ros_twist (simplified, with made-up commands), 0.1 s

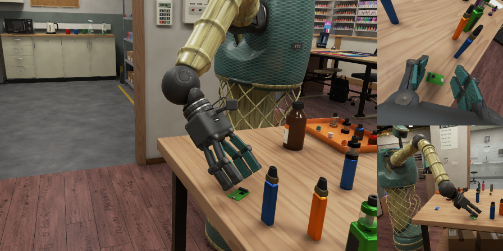R 900 -674 52, 63 35 -70, 48 -88 -1, 63. Camera 1450 -1013 356, -88 36 -30, 37 93 3

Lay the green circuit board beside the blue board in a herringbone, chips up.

twist: {linear: {x: 0.017, y: 0.009, z: -0.071}, angular: {x: 0.00, y: 0.00, z: 0.00}}
gripper: {position: 0.061}
